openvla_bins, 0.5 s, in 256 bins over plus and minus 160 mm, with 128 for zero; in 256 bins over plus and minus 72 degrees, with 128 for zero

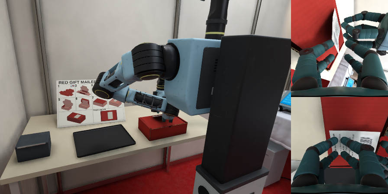R 89 82 1038, -4 96 28, 43 27 -86, 4, tips 19 -10 131, 19 10 131, -19 10 131, -19 -11 132. L 121 93 957, 2 20 98, 6 -98 20, 22, tips 18 19 131, 19 -19 131, -19 -19 131, -19 19 131. Base. Camera 1273, 4 -96 -28

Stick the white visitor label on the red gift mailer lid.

128 128 128 128 128 128 10 128 128 128 128 128 128 128 128 128 128 128 128 127 128 128 128 128 128 52 128 128 128 128 127 129 128 128 128 128 128 128 128 128 128
